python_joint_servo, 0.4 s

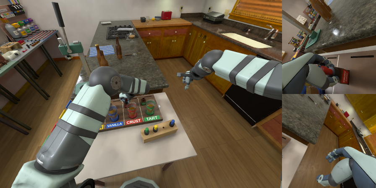R joints 129 16 51 77 52 -10 -26, 637 -132 251, 0 0 -100, 100 1 0, 46, tips 12 10 104, 20 68 106, 6 68 106, -9 34 55. L joints 117 -6 21 77 60 -23 54, 576 226 85, 0 0 -100, -28 -96 0, 22, tips 13 -22 104, 20 -55 105, 5 -56 105, -8 -34 51. Torso joints 746. Base. Camera 135 18 641, 68 16 -71, 22 -98 0
right.servo_j([2.254, 0.284, 0.882, 1.347, 0.902, -0.176, -0.462])
right.gripper.move(0.046)
right.move_thumb(0.012, 0.010, 0.104)
right.move_index(0.020, 0.068, 0.106)
right.move_middle(0.006, 0.068, 0.106)
right.move_ring(-0.009, 0.034, 0.055)
left.servo_j([2.044, -0.097, 0.368, 1.337, 1.049, -0.393, 0.936])
left.gripper.move(0.022)
left.move_thumb(0.013, -0.022, 0.104)
left.move_index(0.020, -0.055, 0.105)
left.move_middle(0.005, -0.056, 0.105)
left.move_ring(-0.008, -0.034, 0.051)
torso.move(0.746)
base.move(0.000, 0.000, 0.000)

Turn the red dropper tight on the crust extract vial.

right.servo_j([2.255, 0.284, 0.882, 1.348, 0.903, -0.175, -0.461])
right.move_index(0.020, 0.069, 0.106)
left.servo_j([2.191, 0.035, 0.327, 1.663, 0.740, -0.020, 0.613])
left.gripper.move(0.007)
left.move_thumb(0.014, -0.035, 0.101)
left.move_index(0.019, -0.047, 0.103)
left.move_middle(0.005, -0.050, 0.103)
left.move_ring(-0.008, -0.034, 0.049)
